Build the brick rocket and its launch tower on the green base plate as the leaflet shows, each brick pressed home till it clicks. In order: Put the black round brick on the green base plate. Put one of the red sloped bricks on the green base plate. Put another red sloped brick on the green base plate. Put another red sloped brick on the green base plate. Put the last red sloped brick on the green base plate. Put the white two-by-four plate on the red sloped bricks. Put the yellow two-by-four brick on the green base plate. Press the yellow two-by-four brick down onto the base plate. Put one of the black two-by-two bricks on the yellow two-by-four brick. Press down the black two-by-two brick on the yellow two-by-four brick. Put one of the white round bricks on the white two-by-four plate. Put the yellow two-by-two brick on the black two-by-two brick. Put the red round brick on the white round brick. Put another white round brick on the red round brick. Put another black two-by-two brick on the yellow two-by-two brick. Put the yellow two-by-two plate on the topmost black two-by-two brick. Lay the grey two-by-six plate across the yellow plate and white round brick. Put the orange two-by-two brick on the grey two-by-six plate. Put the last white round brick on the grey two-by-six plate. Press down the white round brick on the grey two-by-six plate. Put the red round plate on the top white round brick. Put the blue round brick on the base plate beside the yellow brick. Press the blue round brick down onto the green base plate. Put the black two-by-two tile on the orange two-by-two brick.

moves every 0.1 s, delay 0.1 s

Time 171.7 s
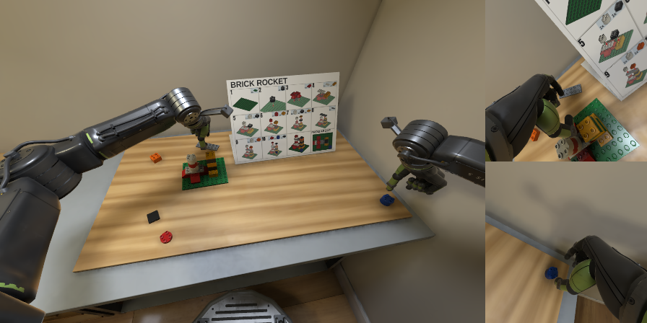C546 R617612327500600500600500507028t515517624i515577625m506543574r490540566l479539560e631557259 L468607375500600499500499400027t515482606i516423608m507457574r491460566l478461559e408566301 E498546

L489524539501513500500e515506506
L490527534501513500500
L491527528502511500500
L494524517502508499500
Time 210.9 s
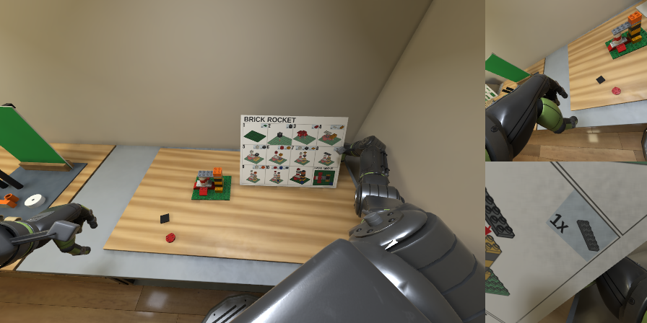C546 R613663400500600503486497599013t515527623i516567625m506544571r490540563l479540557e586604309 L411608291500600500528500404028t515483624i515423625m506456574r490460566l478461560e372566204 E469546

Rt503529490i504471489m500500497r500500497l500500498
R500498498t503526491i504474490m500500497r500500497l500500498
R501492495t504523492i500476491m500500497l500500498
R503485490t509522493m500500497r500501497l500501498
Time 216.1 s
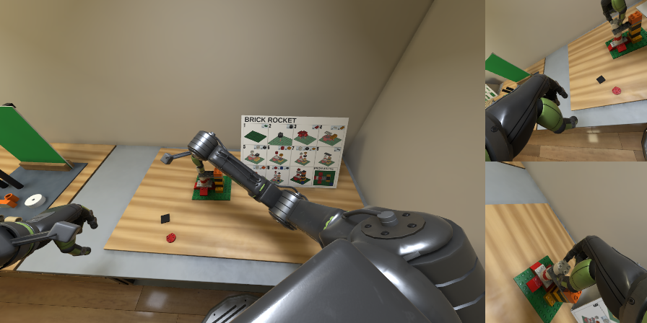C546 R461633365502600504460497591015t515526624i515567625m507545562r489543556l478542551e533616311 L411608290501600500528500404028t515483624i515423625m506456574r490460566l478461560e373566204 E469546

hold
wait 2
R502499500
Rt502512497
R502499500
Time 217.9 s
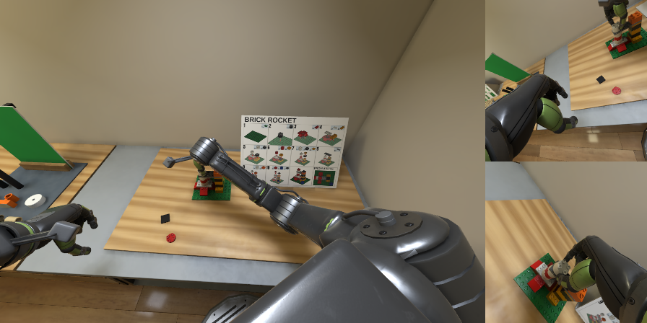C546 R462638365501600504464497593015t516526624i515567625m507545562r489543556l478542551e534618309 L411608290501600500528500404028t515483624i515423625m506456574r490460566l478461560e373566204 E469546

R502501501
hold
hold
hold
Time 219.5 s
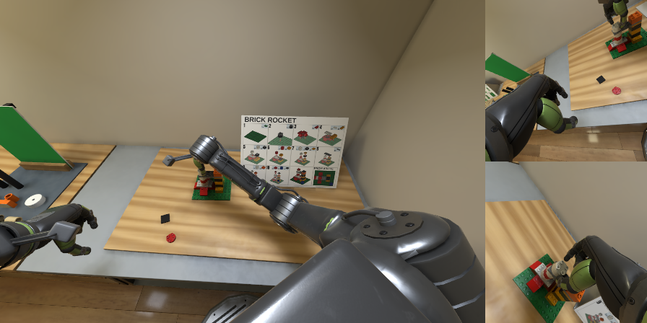C546 R462636366501600504464497593022t515521624i515573625m507543568r490540559l478542553e534618310 L411608290501600500528500404028t515483624i515423625m506456574r490460566l478461560e373566204 E469546

R498488506499500500500r500500502l500499502
R495493512497500500500r500500502l500500502
R493497515497500500500t500499500r500500502
R493501514497500500500m500500501r500500502e494488511
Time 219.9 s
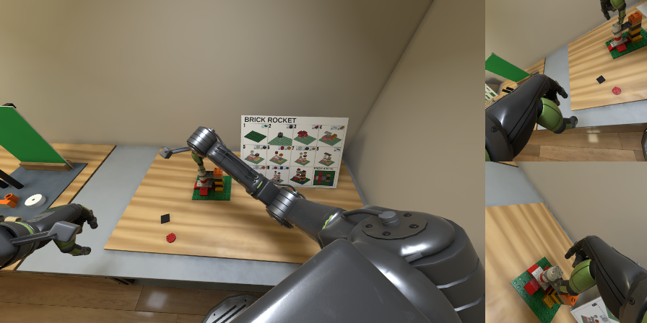C546 R461632369501600501464499593031t515515624i515579625m507543573r490540563l478540558e531615313 L411608290501600500528500404028t515483624i515423625m506456574r490460566l478461560e373566204 E469546

R497505508r500500502e500493508
R501508503r500500502
R502509499l501499501
R502507498
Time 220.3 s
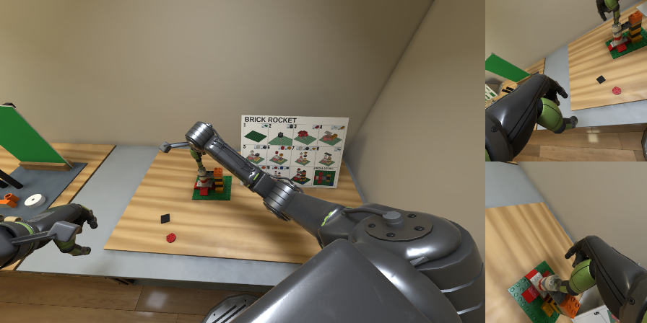C547 R459634372501600499464502593031t515515624i515579625m507543574r490540565l478540559e530612315 L412608290501600500528500404028t515483624i515423625m506456574r490460566l478461560e373566204 E469546

R502507498
R502509499
R502510499
R503513499500500500500t500500501
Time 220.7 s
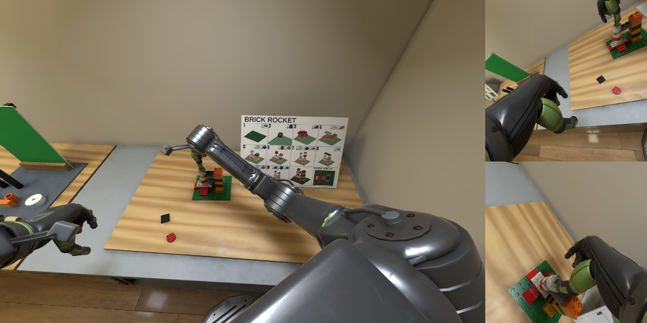C546 R459635372501600499464501593032t515514624i515579625m507543574r490540566l479539560e530613315 L411608291501600500528500404028t515483624i515423625m506456574r490460566l478461560e373566205 E469546

R503513499t500500501
hold
R503513498
Rt500498501
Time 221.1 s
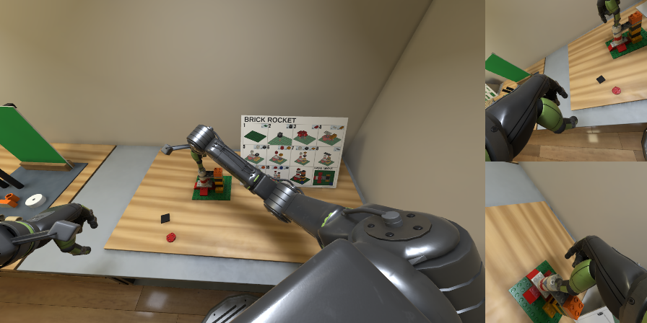C546 R458636373500600498464502593030t515516624i515579625m507543574r490540566l479539560e530613316 L411608291501600500528500404028t515483624i515423625m506456574r490460566l478461560e373566205 E469546

hold
Rt501497501 Lt500503501i500496501
Lt500512501i500486501
Rt501496501 Lt500522500i500479500
Lt500524498i500478498
Rt501496501 Lt500518498i501484497
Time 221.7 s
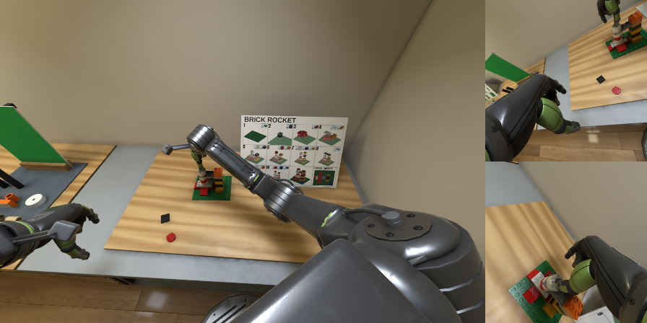C546 R458636373500600498464502593030t515516624i515579625m507543574r490540566l479539560e530613316 L411608291501600500528500404053t515499625i515406626m506456574r490460566l478461560e373566205 E469546

Rt501495501
hold
hold
R502506499 Lt500496501i500501500
R501500500t501495501 Lt500497501i499502501
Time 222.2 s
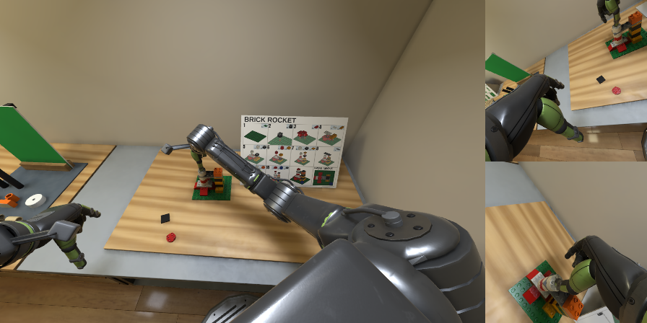C546 R459636373500600498464502593030t515516625i515579625m507543574r490540566l479539560e530612316 L411608291501600500528500404071t515512623i516395624m506456574r490460566l478461560e373566205 E469546

R501495499t500494500
R502491498t500498500 L502496499t500492501i500505501
R504482498501502501500t500507499i500496500m500500499r500500499l500500499 L503486499500498500500t500487500i500513499
R507474498501505500500t500513498i501491499m500500497r500500497l500500498 L506477502500497500500i500513497
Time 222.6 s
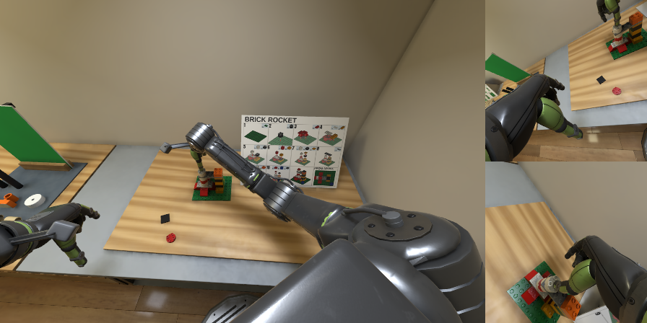C547 R459634372501600498464502593035t515511625i515579625m507543574r490540566l479539560e530612315 L412608290501600500528500404065t515507624i515399625m506456574r490460566l478461560e373565204 E469546

R520472496501510500500t500516498i501488499l501500497 L517484512500496500500t500492495i500510492
R534476494500513500500t500501500i500499501m500500501r500500501l500500501 L527500521500494501500t500491489i501512483
R545487493500514500500t499495501i499505501 L531519524500494501500t501489484i501511486
R552498492500515500500i499507501l500500502 L531533524500494500500t501490486i500503492
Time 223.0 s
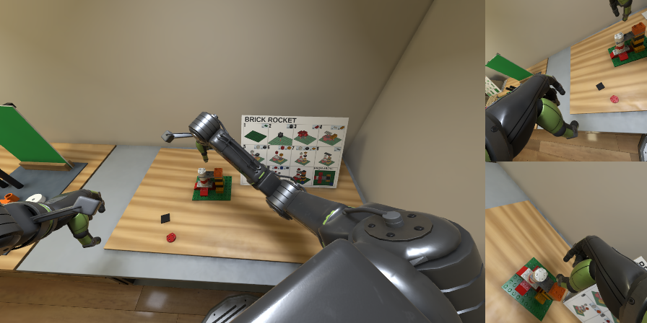C546 R467623371501600499477501597016t515525624i516569625m507543572r490540564l479539558e532611317 L418603296501600500534500406041t515492620i515417617m506456574r490460566l478461560e374565217 E469546

R553505490499515500500t500496500 L529540521500493500500t500495492i500502498e516524539
R552507490499515500500 L527542519500493500500t499499500l500500499e519524536
R552508490500515500500 L523545517500494501500t500499499e519527529
R552509490500515499500 L519548515501494501500e520530522
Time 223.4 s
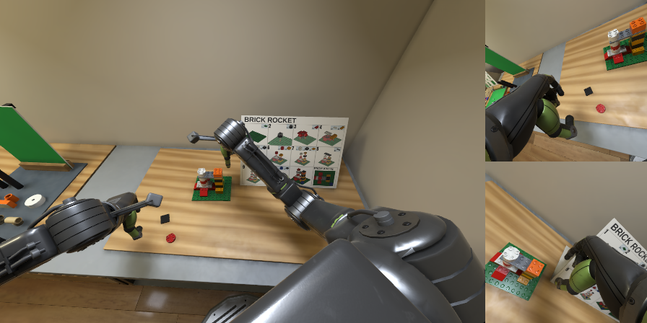C547 R491625366499600499502501600027t515517624i515576625m507543574r490540566l479539560e545617312 L431622306501600499544499410029t516484608i516424608m506456574r490460566l478461559e381575234 E469546

R552509490499516499500 L515550511501494500500l501500500e519530514
R552508491499516500500 L510551507501494500500e518529508
R551508491500515500500 L505550503500494500500e516527503
R550508490500515499500 L502546500500494500500e514524500
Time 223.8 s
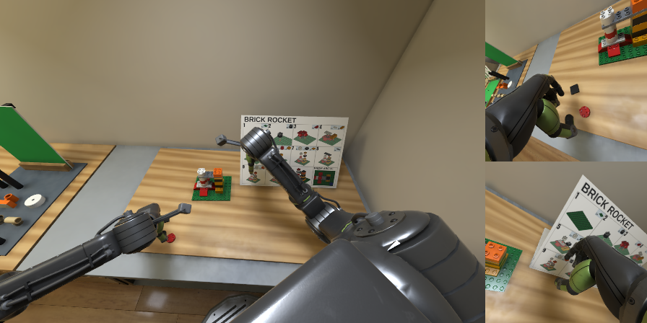C547 R514628362499600499526501597027t515517624i515576625m507543574r490540566l479539560e559621304 L437645311500600500552500415027t516482606i516424608m506456574r490460566l479461559e389588241 E469546

R550508488500515499500 L500536499501495500500e510518498
R549508487500515500500 L500524499501497500500
R548508484500515500500 L500512499
R547508480500515500500e527500472
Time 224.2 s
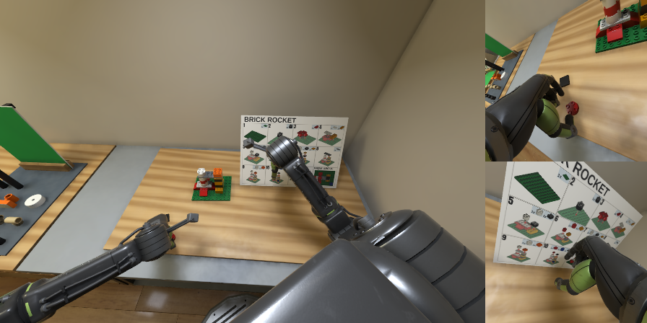C547 R537632357499600500548501588027t515517624i515576625m507543574r490540566l479539560e572623294 L437660311500600500558500418027t516482606i516424608m506456574r490460566l479461559e394596241 E469546

R546508476499515499500
R543508473499515499500
R540508470500515500500
R540508468500515500500
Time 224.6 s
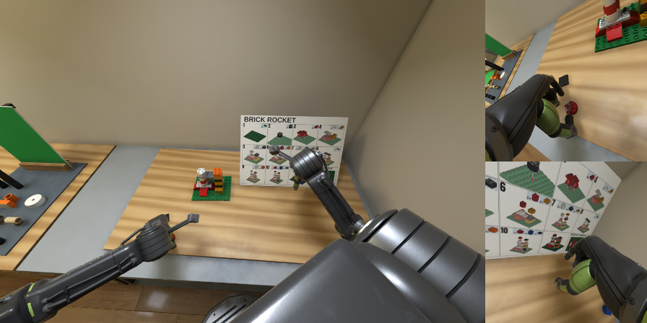C546 R556636346499600500567501575027t515517624i515576625m507543574r490540566l479539560e582624279 L437660311500600500558500418027t516482606i516424608m506456574r490460566l479461559e394597241 E469546

R539508466500515499500
R539508466500515499500e510496455
R538508467500515500500e508494456
R539508467500515500500e503493456
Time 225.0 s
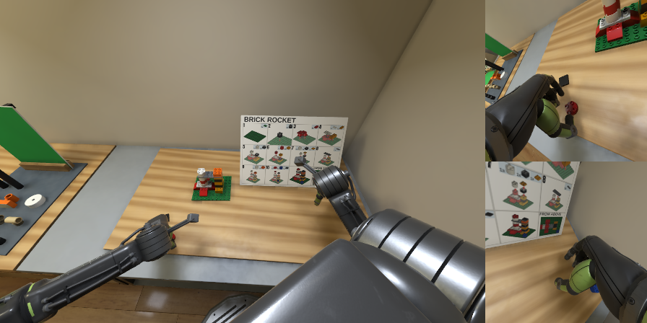C546 R572639334500600500580500560027t515517624i515576625m507543574r490540566l479539560e587624260 L437660312500600500558500418027t516482606i516424608m506456574r490460566l479461559e394597242 E469546

R539508467500515500500e499493457
R539508466500516499500e497492458
R538508467499515499500e495491461
R538508467499515500500e501484464
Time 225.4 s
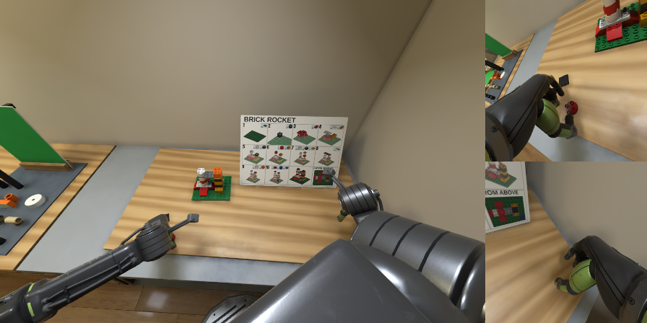C546 R590643319500600500592500539027t515517624i515576625m507543574r490540566l479539560e587620240 L437660312500600500558500418027t516482606i516424608m506456574r490460566l479461559e394597242 E469546

R537508469500515500500e506480467
R534507472500513499500e501485473
R526505478500510500500e496492481
R517503485500507500500
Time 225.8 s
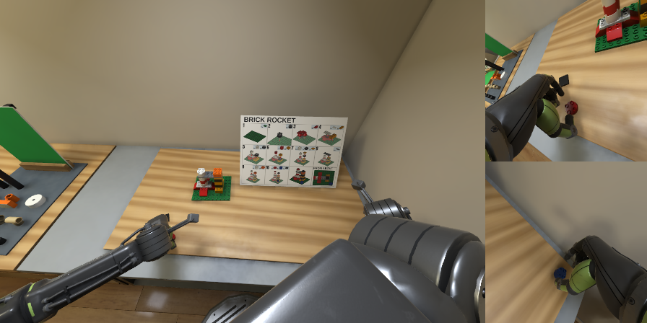C546 R608647304500600500599500517027t515517624i515576625m507543574r490540566l479539560e587613226 L437660312500600500558500418027t516482606i516424608m506456574r490460566l479461559e394597242 E469546

R508501493
hold
hold
R499499500
hold
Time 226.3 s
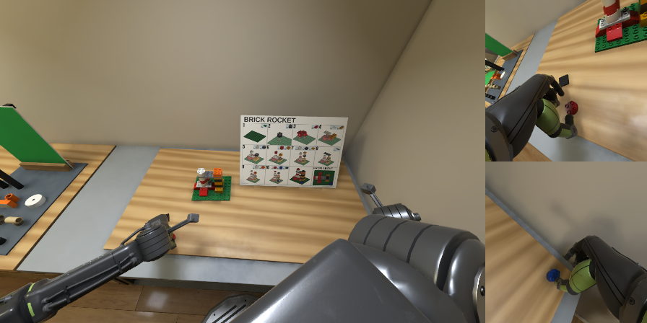C546 R611648301500600500599500512027t515517624i515576625m507543574r490540566l479539560e586612223 L437660312500600500558500418027t516482606i516424608m506456574r490460566l479461559e394597242 E469546

hold
R498499500 L499500500
hold
R498499500 L499500500
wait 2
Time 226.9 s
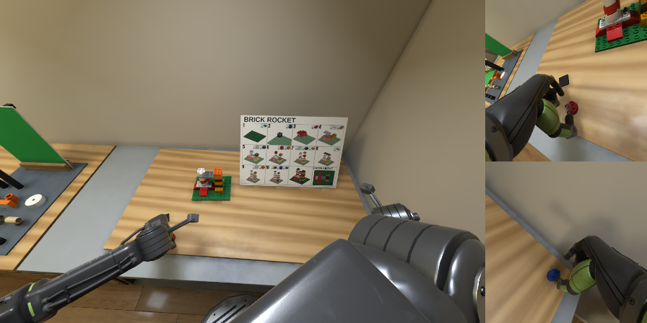C546 R611648302500600500599500513027t515517624i515576625m507543574r490540566l479539560e586612223 L437660312500600500558500418027t516482606i516424608m506456574r490460566l479461559e394597242 E469546

hold
L498506499
L498513498
L498516498
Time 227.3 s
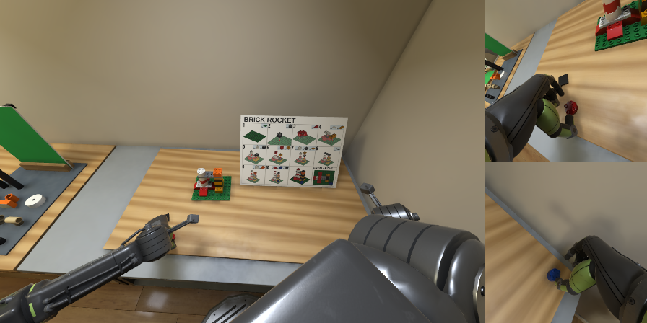C546 R610648302500600500599500513027t515517624i515576625m507543574r490540566l479539560e586612223 L436662312500600500558500418027t516482606i516424608m506456574r490460566l479461559e394597242 E469546

L499513499t500495500i501505500
L499510499
L500506499i501505500
L499503499i500505500
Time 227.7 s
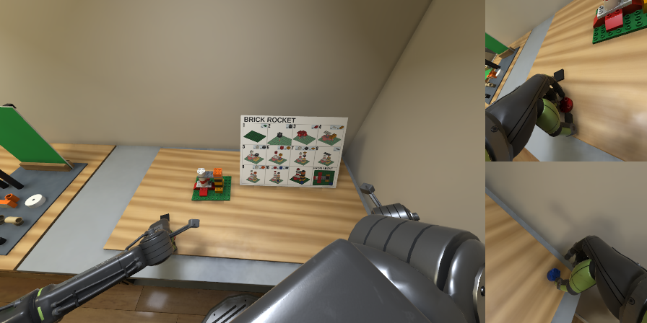C546 R610648302500600500599500513027t515517624i515576625m507543574r490540566l479539560e586612223 L436667311500600500558500418021t516478606i517428608m506456574r490460566l479461559e395600240 E469546

Li500505500
Lt500499500i500505500
L500502499t501497500i501505500
Lt500499500i500501500
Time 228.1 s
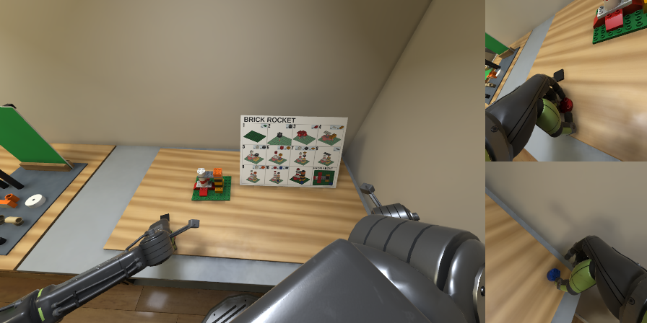C546 R610648302500600500599500513027t515517624i515576625m507543574r490540566l479539560e586612223 L436667312500600501558501418018t516477606i517433607m506456574r490460566l479461559e395600240 E469546

Lt500497499i500503499m500500499r500500499l500500499
Lt501494498i501505498m500500497r500500497l500500497
L499501499t501494498i501506498
L499492499t501493498i501508498m500500497r500500497
L500481501500502499500m500500497r500500497l501499498e494489503
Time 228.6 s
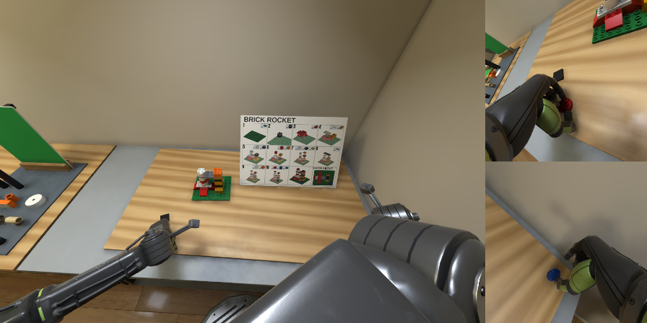C546 R610648302500600500599500513027t515517624i515576625m507543574r490540566l479539560e586612223 L436667311500600500558500418016t517475606i517433607m506456571r490460563l479461557e395600240 E469546

L503469509500506499500m500500497l501499498e492482508
L506463517500510500500m500500497r500500497l501499498e495479514
L511463527500512500500m500500497r500500497l500500498
L515468535500513500500
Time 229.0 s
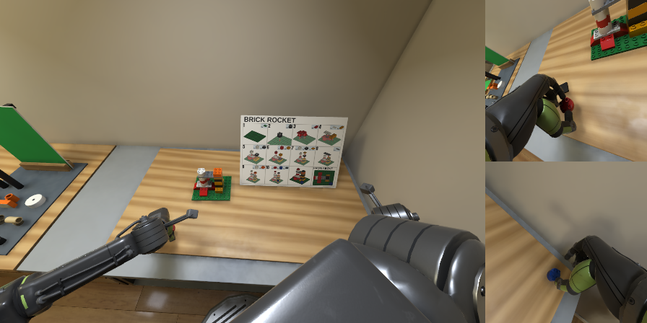C546 R610648302500600500599500513027t515517624i515576625m507543574r490540566l479539560e586612223 L438653317500600500548500412015t517475607i517433608m506456567r490460560l479460554e393594244 E469546

L516474540500513500500t500493497m500500497r500499498l500500498
L517478543500513500500
L518480544500513500500e519483530
L518480543501512500500m500499498r499499499l500499499e521483528
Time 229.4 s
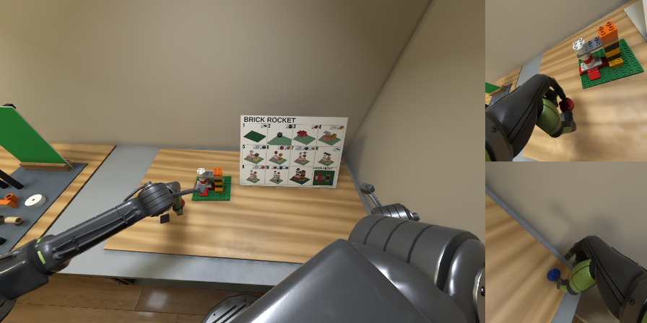C546 R610648301500600500599500513027t515517624i515576625m507543574r490540566l479539560e586612223 L446643335500600499530499405015t517475607i517433608m506456564r490459558l479460552e398587255 E469546

L517480543501512500500e523485526
L517480543501513500500e526485526
L516483541500512500500r500499499l500499499
L515485538501511500500
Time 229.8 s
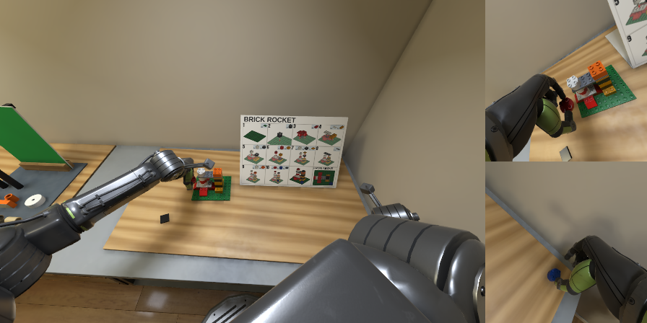C546 R610648301500600500599500513027t515517624i515576625m507543574r490540566l479539560e586612223 L453635352500600499513499401016t517475607i517433608m506455563r490459557l478459551e408579267 E469546

L511493528501508500500
L507500517501505500500
L503501508
hold
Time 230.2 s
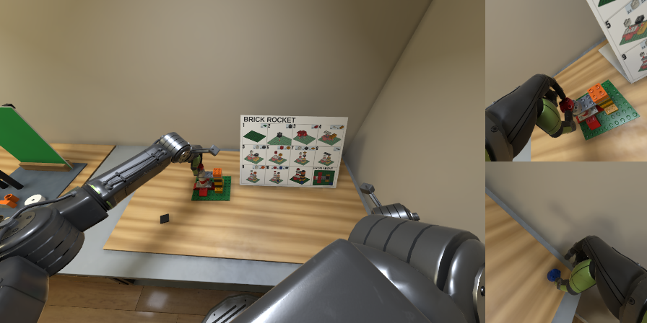C546 R610648301500600500599500513027t515517624i515576625m507543574r490540566l479539560e586612222 L459632365500600499500499400016t517475607i517433608m506455563r490458556l478458551e420576274 E469546

L499499499
hold
L499500499500501499500
L499503499497501498500
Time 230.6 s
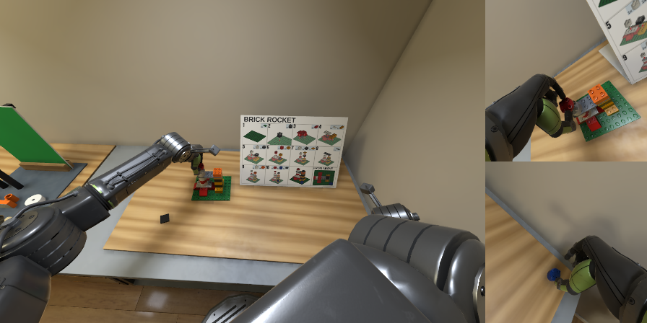C546 R610648301500600500599500513027t515517624i515576625m507543574r490540566l479539560e586612222 L459632366500600500500500400016t517475607i517433608m506455563r490458556l478458551e420577275 E469546

L499506499495501497500
L500507499494502497500
L500506499494502497500
L500504499
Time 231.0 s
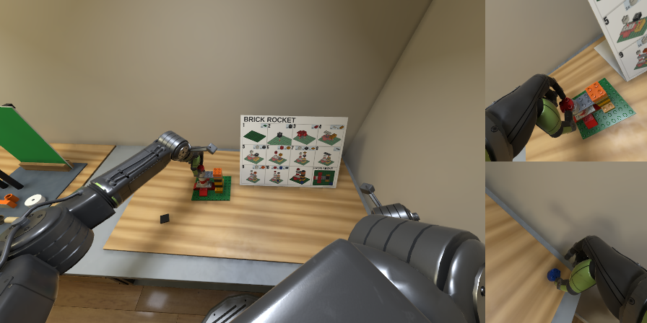C546 R610648301500600500599500513027t515517624i515576625m507543574r490540566l479539560e586612222 L459635365504600492497492400016t517475607i517433608m506455563r490458556l478458551e423577275 E469546

hold
L500500499
L500500499
L499501499
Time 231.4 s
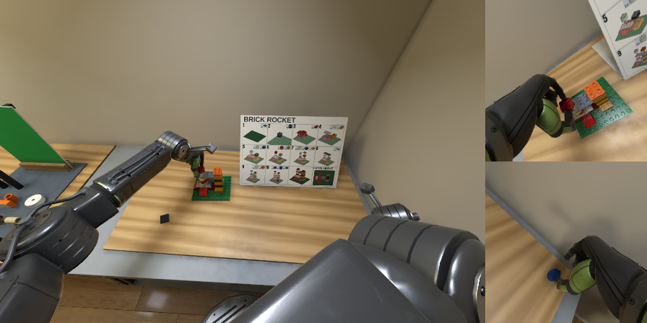C546 R610648301500600500599500513027t515517624i515576625m507543574r490540566l479539560e586612222 L459636365505599490496490401016t517475607i517433608m506455563r490458556l478458551e424578276 E469546

L499501500
hold
L499500500
hold
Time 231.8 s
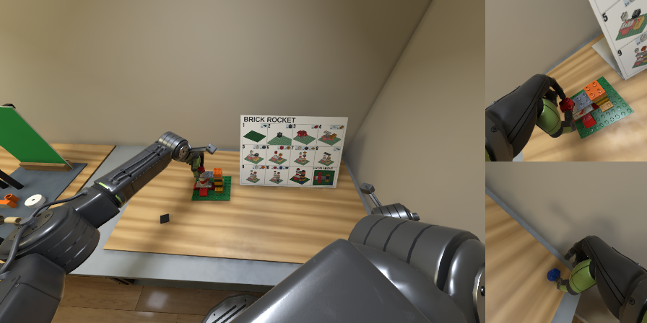C546 R610648301500600500599500513027t515517624i515576625m507543574r490540566l479539560e586612222 L459637365505599490496491401016t517475607i517433608m506455563r490458556l478458551e425578276 E469546

L499500499
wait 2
L499502499t499494497i502509496r500499500
Lt499495498i501507497
L499500499t500498499i501502499
